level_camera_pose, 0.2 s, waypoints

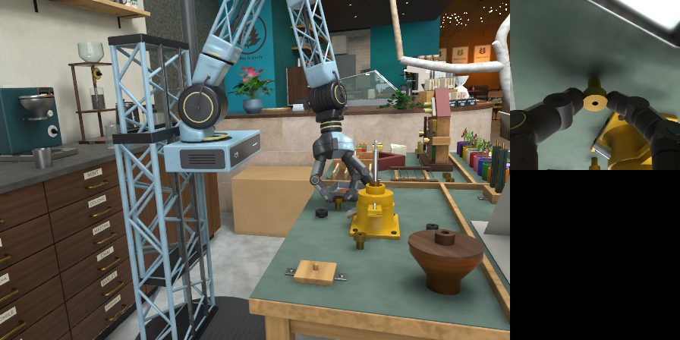R 213 306 1017, 2 95 -31, 100 -5 -8, 21, tips 0 -23 175, 30 110 169, 0 21 177, -30 111 168. Camera 349, -1 21 98, 100 6 0
R553577504502595469600495492021t500500500i500500500m500500500r500500500

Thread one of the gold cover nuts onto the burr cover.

R554571503504595469600495500006t500518493i500493504m500473488r500492505
